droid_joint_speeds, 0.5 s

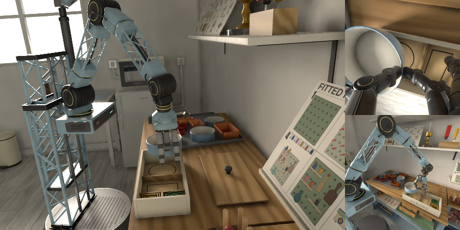R joints 26 32 -10 102 15 55 27, 592 -318 146, -6 18 -98, 31 -93 -19, 0, tips 0 -12 175, 30 95 176, 0 8 176, -30 95 176. Torso joints 428. Camera 789 -1322 604, -15 94 -30, 99 14 -6

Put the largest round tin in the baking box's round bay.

[0.00, 0.06, -0.15, -0.07, 0.13, 0.05, -0.01, 1.00, 0.000, 0.000, 0.000, 0.000, 0.000, 0.000, 0.000, 0.000, 0.000, 0.000, 0.000, 0.000, 0.000]
